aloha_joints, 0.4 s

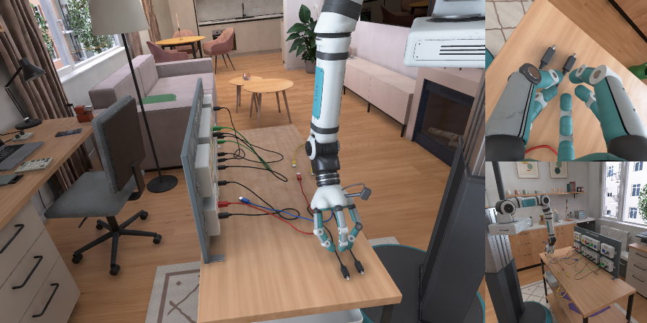R joints -52 78 98 -76 -37 114, 235 460 850, -34 51 -79, 93 31 -19, 25, tips 0 -20 146, 19 -6 146, 12 17 146, -12 17 146, -20 -7 147. Torso joints 943. Base. Camera 146 1029 1410, 45 -75 -48, -88 -47 -9
[-0.905, 1.361, 1.717, -1.323, -0.645, 1.985, 0.16, 0.000, -0.020, 0.146, 0.019, -0.006, 0.146, 0.012, 0.017, 0.146, -0.012, 0.017, 0.146, -0.020, -0.007, 0.147, 0.943, 0.000, 0.000, 0.000]

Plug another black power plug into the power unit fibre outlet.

[-0.970, 1.434, 1.624, -1.280, -0.635, 2.012, 0.16, 0.000, -0.020, 0.146, 0.019, -0.006, 0.146, 0.012, 0.017, 0.146, -0.012, 0.017, 0.146, -0.020, -0.006, 0.146, 0.943, 0.000, 0.000, 0.000]
